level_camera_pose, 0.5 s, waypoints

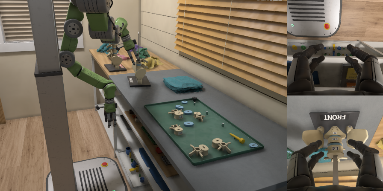R -47 413 1593, 39 92 6, -15 0 99, 66, tips 18 -41 146, 18 41 146, -18 41 146, -18 -40 146. L -208 788 1404, 0 100 0, -35 0 94, 59, tips 18 38 146, 18 -38 147, -18 -38 146, -18 38 147. Base. Camera 1320, 1 39 92, 100 -2 0
R488603648539592506485500599066t500500500i500500500m500500500r500500500 L448697601500600500465500594059t500500500i500500500m500500500r500500500 B500500500

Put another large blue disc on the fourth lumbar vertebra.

R477599641539592505488500599053t500509499i500487499m500487498r500513498 L448697601500600500465500594060i500499500
